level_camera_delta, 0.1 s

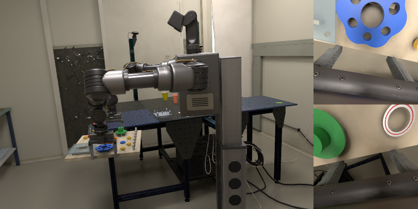R -304 478 1522, 1 100 2, -100 1 -4, 101. L -291 479 1153, 0 100 -2, 100 0 4, 102. Base. Camera 574, -1 20 98, 100 7 0

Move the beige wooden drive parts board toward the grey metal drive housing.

R501492479494500501501 L501492520506499501500 B502500499
